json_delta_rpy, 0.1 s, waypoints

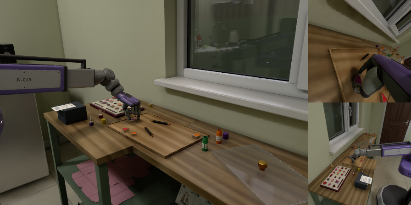R 662 230 28, 2 -2 -100, 77 -64 3, 11, tips 15 27 122, 16 71 123, 6 36 87, -9 31 78, -18 32 70. Base. Camera 307 -787 429, 40 87 -29, 90 -43 -3

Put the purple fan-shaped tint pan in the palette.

{"arm": {"position": {"x": 0.3, "y": -0.1, "z": -1.6}, "rotation": {"roll": -0.2, "pitch": 0.0, "yaw": 0.2}, "grip": 0.04, "thumb": {"thumb_x": 0.0, "thumb_y": 6.4, "thumb_z": 0.0}, "index": {"index_x": 0.0, "index_y": -2.6, "index_z": 0.0}, "middle": {"middle_x": -0.1, "middle_y": -0.2, "middle_z": -0.8}, "ring": {"ring_x": 0.0, "ring_y": 0.0, "ring_z": -0.1}, "little": {"little_x": 0.2, "little_y": 0.7, "little_z": -0.2}}, "base": {"forward": 0.1, "left": 0.5, "turn_left": 0.0}}
